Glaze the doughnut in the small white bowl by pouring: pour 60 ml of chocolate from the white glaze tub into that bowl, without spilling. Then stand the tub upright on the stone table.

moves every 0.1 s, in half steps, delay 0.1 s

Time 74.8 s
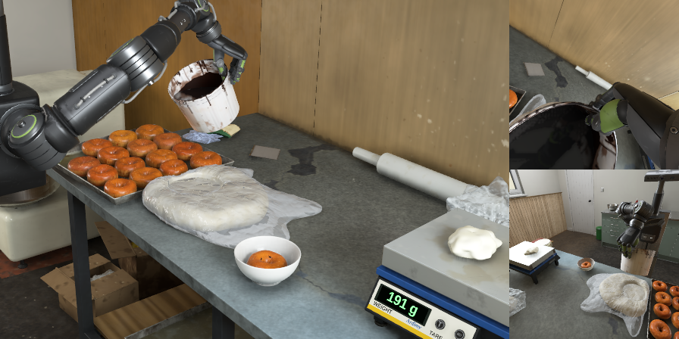C523 R491626695498600502594502534001t517539612i527556611m508556615r489547609l472553598e443595610

Ri496487494
hold
Ri495491497
hold
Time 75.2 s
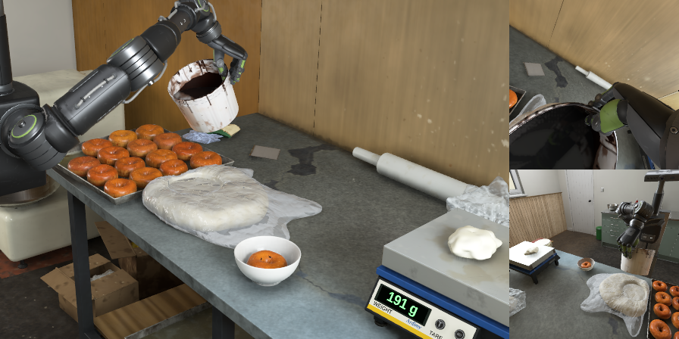C523 R491626695498600502594502534000t517538612i529555611m507555615r489547609l472553598e443595610

hold
Rt503528485i495488495
hold
Rt503528486i496487495m498486493
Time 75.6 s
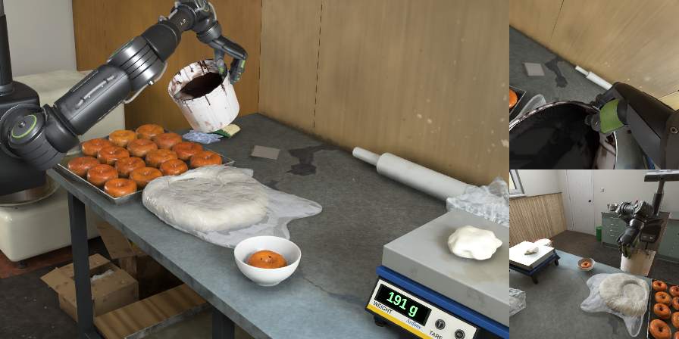C523 R491626695498600502594502534001t517539612i527556611m507555615r489547609l472553598e443595610

Ri497485494
hold
Ri496486494m499489494
Rt502528486i498484493m500490495
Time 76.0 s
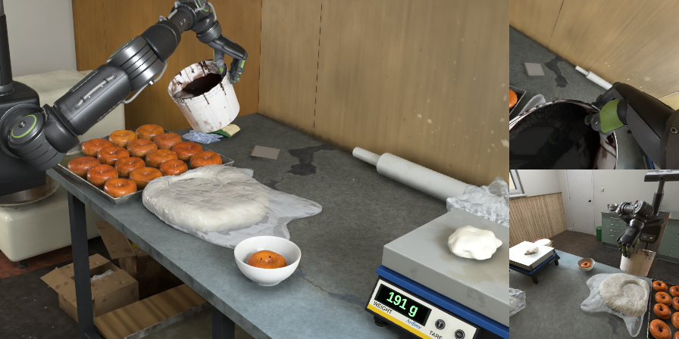C523 R491626695498600502594502534000t518539612i524556611m506555615r489545609l472553598e443595610

R498492491m499489494r500501500
R503494482t502529485i496488495m497485492
R517500467501500504500
R531506452i497486494
